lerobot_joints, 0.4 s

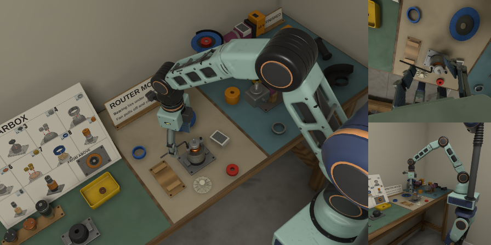R joints -17 29 3 100 -3 52 -10, 496 169 129, -1 -1 -100, 53 -85 1, 88. Torso joints 429. Base. Camera -111 485 1118, 53 -30 -80, -59 -80 -10
{"j1.pos": -17.5, "j2.pos": 28.8, "j3.pos": 3.4, "j4.pos": 99.9, "j5.pos": -2.6, "j6.pos": 51.9, "j7.pos": -10.0, "grip.pos": 64, "t1.pos": 429.2, "forward.pos": 0.0, "left.pos": 0.0, "turn_left.pos": 0.0}

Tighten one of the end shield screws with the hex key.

{"j1.pos": -9.9, "j2.pos": 36.7, "j3.pos": 5.8, "j4.pos": 86.3, "j5.pos": -4.1, "j6.pos": 57.2, "j7.pos": -27.3, "grip.pos": 64, "t1.pos": 429.2, "forward.pos": 0.0, "left.pos": -0.1, "turn_left.pos": 0.0}
